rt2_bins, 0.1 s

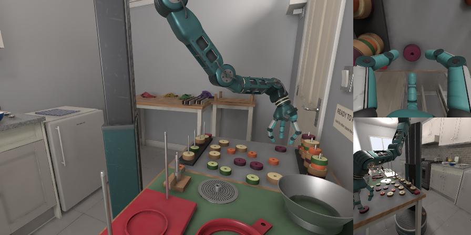R 578 -10 918, 0 0 -100, -43 90 0, 60, tips 0 -39 153, 33 19 153, -33 19 152. Base. Camera -14 -737 1231, 14 96 -25, 99 -15 -2

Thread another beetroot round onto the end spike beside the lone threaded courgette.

0 128 128 120 128 128 128 151 128 128 128 128 128 128 128 128 128 128 128 128
